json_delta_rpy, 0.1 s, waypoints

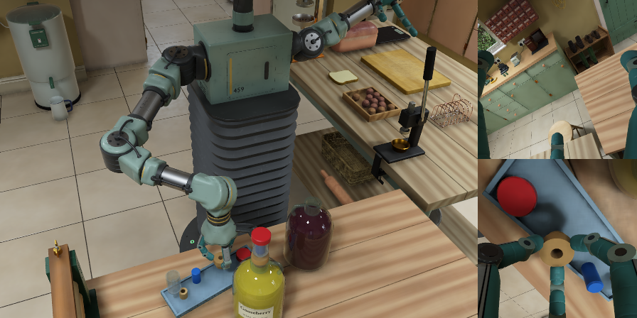R 525 -252 51, 2 0 -100, 52 -85 1, 35, tips 0 -26 146, 22 12 146, -22 12 146. L 347 346 588, 97 0 -23, -1 -100 -4, 142, tips 0 82 147, 71 -41 147, -71 -41 147. Base. Camera 1276 -485 1027, -73 28 -63, 35 94 0

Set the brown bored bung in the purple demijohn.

{"right": {"position": {"x": 6.8, "y": 18.2, "z": 63.1}, "rotation": {"roll": 2.3, "pitch": -12.6, "yaw": -0.3}, "grip": 0.14, "thumb": {"thumb_x": 0.0, "thumb_y": 9.1, "thumb_z": -3.7}, "index": {"index_x": -11.2, "index_y": -6.6, "index_z": -5.0}, "middle": {"middle_x": 12.1, "middle_y": -6.4, "middle_z": -5.4}}, "left": {"position": {"x": -0.6, "y": -0.1, "z": -0.5}, "rotation": {"roll": 0.0, "pitch": -0.1, "yaw": 0.0}}, "base": {"forward": -0.1, "left": 0.1, "turn_left": 0.0}}
